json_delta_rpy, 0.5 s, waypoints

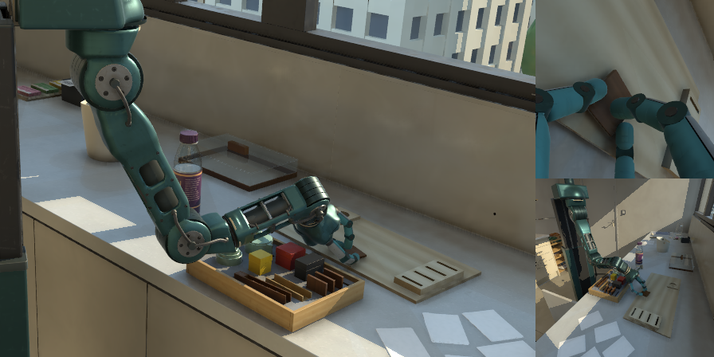R 635 122 909, 80 18 -57, 47 -78 41, 29, tips 0 -27 152, -5 -3 145, -30 18 152. Base. Camera -145 -1353 1663, 34 87 -35, 94 -34 7

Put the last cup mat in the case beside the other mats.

{"arm": {"position": {"x": -0.1, "y": 0.0, "z": 28.0}, "rotation": {"roll": 0.0, "pitch": -0.1, "yaw": 0.0}, "grip": 0.07, "thumb": {"thumb_x": 0.0, "thumb_y": 3.0, "thumb_z": -1.0}, "index": {"index_x": 7.0, "index_y": 4.0, "index_z": 4.0}, "middle": {"middle_x": 4.0, "middle_y": -2.0, "middle_z": -1.0}}}
